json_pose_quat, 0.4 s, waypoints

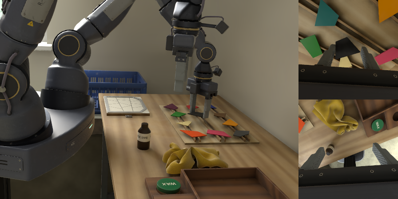R 445 -28 1046, 0 0 -100, 0 -100 0, 110. L 498 343 853, 0 0 -100, 74 -67 0, 58. Base. Camera 500 -893 1244, -15 95 -28, 98 17 7
{"right": {"position": [0.445, -0.028, 1.046], "rotation": [0.001, 1.000, 0.000, -0.001], "gripper": 0.110}, "left": {"position": [0.498, 0.343, 0.853], "rotation": [0.001, -0.915, -0.404, -0.001], "gripper": 0.058}, "base": [0.000, 0.000, 0.000]}

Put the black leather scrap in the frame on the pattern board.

{"right": {"rotation": [0.001, 1.000, 0.000, 0.000]}, "left": {"position": [0.357, 0.389, 0.854], "rotation": [-0.003, -0.971, -0.240, 0.001], "gripper": 0.056}, "base": [0.000, 0.000, -0.001]}
